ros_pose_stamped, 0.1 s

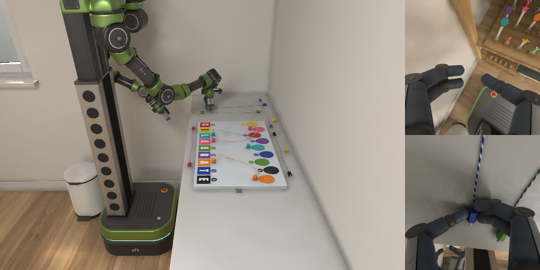R 473 201 861, -4 -3 -100, 32 -95 1, 10, tips 0 -15 129, 12 10 131, -12 14 131. L 214 254 783, 46 43 -78, 40 -88 -24, 25, tips 0 22 129, 12 -20 130, -12 -21 130. Base. Camera 485 -1478 1629, -3 87 -50, 100 2 -3
right_pose: {position: {x: 0.4731, y: 0.2009, z: 0.8610}, orientation: {x: 0.987, y: 0.162, z: -0.024, w: 0.011}}
right_gripper: {position: 0.0099}
right_thumb: {thumb_x: 0.0000, thumb_y: -0.0150, thumb_z: 0.1293}
right_index: {index_x: 0.0115, index_y: 0.0104, index_z: 0.1309}
right_middle: {middle_x: -0.0115, middle_y: 0.0136, middle_z: 0.1309}
left_pose: {position: {x: 0.2135, y: 0.2543, z: 0.7826}, orientation: {x: -0.930, y: -0.163, z: -0.277, w: 0.180}}
left_gripper: {position: 0.0251}
left_thumb: {thumb_x: 0.0000, thumb_y: 0.0216, thumb_z: 0.1294}
left_index: {index_x: 0.0115, index_y: -0.0205, index_z: 0.1305}
left_middle: {middle_x: -0.0115, middle_y: -0.0207, middle_z: 0.1303}
base: {forward: 0.0000, left: 0.0000, turn_left: 0.000}

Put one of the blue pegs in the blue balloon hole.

right_pose: {position: {x: 0.4729, y: 0.2010, z: 0.8601}, orientation: {x: 0.986, y: 0.162, z: -0.025, w: 0.011}}
right_gripper: {position: 0.0086}
right_thumb: {thumb_x: 0.0000, thumb_y: -0.0162, thumb_z: 0.1293}
right_index: {index_x: 0.0115, index_y: 0.0054, index_z: 0.1309}
right_middle: {middle_x: -0.0115, middle_y: 0.0130, middle_z: 0.1301}
left_pose: {position: {x: 0.2137, y: 0.2542, z: 0.7826}, orientation: {x: -0.930, y: -0.163, z: -0.277, w: 0.180}}
left_gripper: {position: 0.0253}
left_thumb: {thumb_x: 0.0000, thumb_y: 0.0215, thumb_z: 0.1296}
left_middle: {middle_x: -0.0115, middle_y: -0.0208, middle_z: 0.1303}
